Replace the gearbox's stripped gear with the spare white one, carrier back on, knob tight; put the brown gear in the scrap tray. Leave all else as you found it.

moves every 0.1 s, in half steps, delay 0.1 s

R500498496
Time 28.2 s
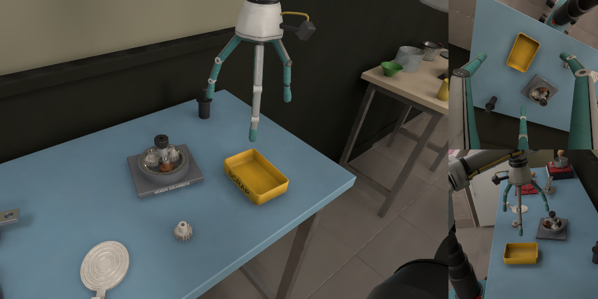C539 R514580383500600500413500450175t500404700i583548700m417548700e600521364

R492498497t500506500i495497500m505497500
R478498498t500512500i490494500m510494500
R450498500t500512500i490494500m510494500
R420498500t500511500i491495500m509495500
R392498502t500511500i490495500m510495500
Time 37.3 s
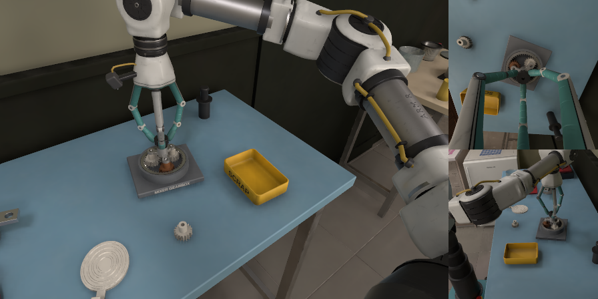C539 R466604385500600500458500591025t500481699i516510699m483510699e554545377

R498496496500388500500t500510497i486491495m515494495
R498496496500420500500t500511497i483489494m518493494
R498496496500454500500t500513496i481488493m520492493
hold
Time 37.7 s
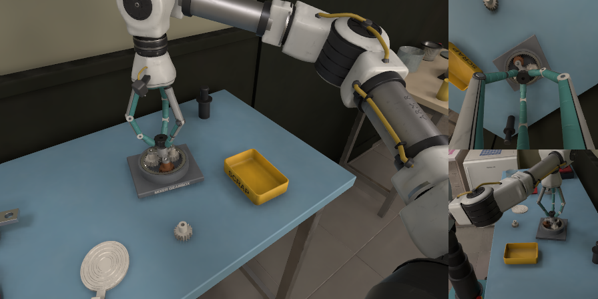C539 R466604385500600500414500551025t500481699i516510699m483509699e554547377

Ri482488493m519492493
Ri483488493m519493493
hold
Rt500509497i487491495m514495495
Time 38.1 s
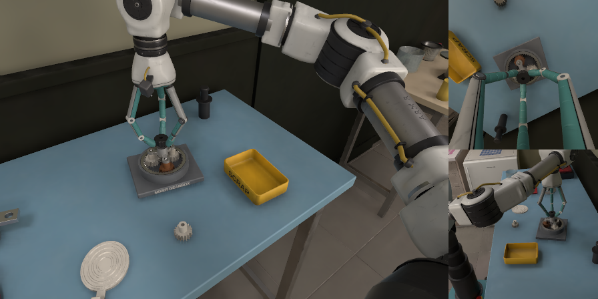C539 R466604385500600500412500547025t500481699i516509699m484509699e554547377

R500496496500498500500t500503499i495497499m505498499
R500496496500496500500t500499500i500501500m499500500
Rt500499500i501501500m499501500
R500498496500506500500t500499500i502501500m499501500
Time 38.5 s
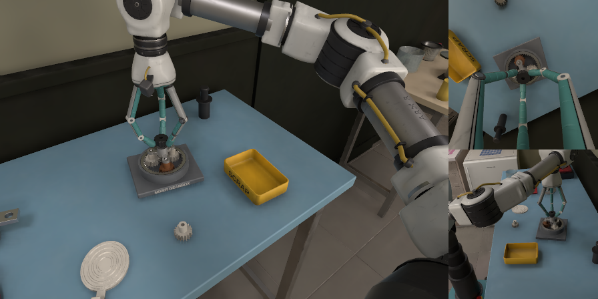C539 R466604385500600500411500545029t500479699i517511700m481510700e554547377

R500498496500528500500t500498500i502501500m499501500
R500498496500556500500t500497500i503501500m498502500
R500498496502590500500e502490498
R500498498502618500500i503501500m497502500
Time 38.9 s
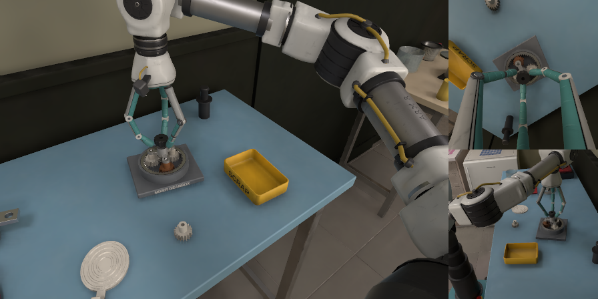C539 R466604385500600500431500572035t500476699i520512700m479512700e554546377

R500498496500636500500
R500496496500644500500t500499501
R500498498500648500500e502484496
R500498498500648500500
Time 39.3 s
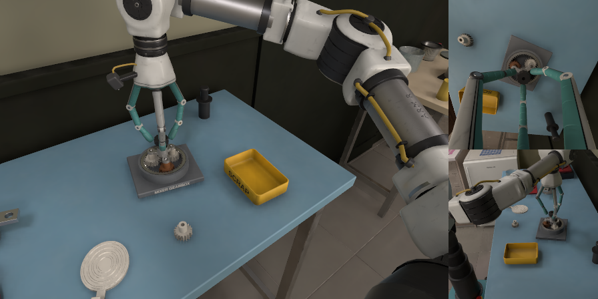C539 R467604385500600500493500600038t500475700i522513700m477513700e554544377

R500498496500648500500t500499500
R500496496500648500500
R500498496500648500500
R498498496500648500500
